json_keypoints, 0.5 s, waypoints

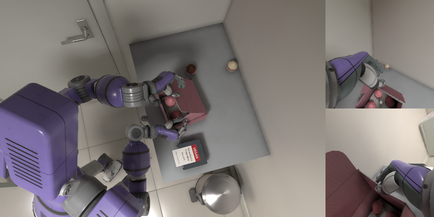R 462 -150 164, 93 -9 -37, -9 -100 1, 0, tips 16 37 124, 25 54 126, 6 52 124, -10 43 56. L 517 -73 316, 26 -54 -80, -95 -29 -11, 19, tips 15 -30 124, 24 -65 125, 6 -63 126, -10 -40 66. Base. Camera 230 -224 1250, 20 16 -97, 63 -78 0
{"right": {"points": [351.0, -138.9, 208.5, 463.0, -139.5, 164.2, 461.1, -159.8, 164.3], "thumb": [15.7, 37.4, 124.3], "index": [25.5, 53.5, 126.1], "middle": [6.0, 52.1, 124.3], "ring": [-9.9, 43.5, 55.6]}, "left": {"points": [486.1, -8.5, 412.1, 498.6, -78.9, 313.8, 535.7, -67.5, 318.1], "thumb": [15.1, -29.8, 124.4], "index": [24.0, -64.8, 125.1], "middle": [6.1, -63.0, 125.5], "ring": [-9.8, -40.0, 65.7]}, "base": [0.0, 0.0, 0.000]}

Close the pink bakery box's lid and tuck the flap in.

{"right": {"points": [352.1, -138.8, 207.5, 463.8, -138.8, 162.5, 462.0, -159.2, 162.7], "thumb": [19.1, 49.4, 120.3], "index": [21.1, 40.8, 121.0], "middle": [5.9, 50.9, 123.8]}, "left": {"points": [461.6, 29.8, 366.3, 475.6, -55.8, 282.7, 497.6, -51.3, 284.8], "thumb": [14.9, -38.4, 124.2], "index": [24.0, -56.4, 125.2], "middle": [6.0, -52.8, 125.1], "ring": [-9.8, -40.0, 65.8]}, "base": [0.1, 0.1, 0.000]}
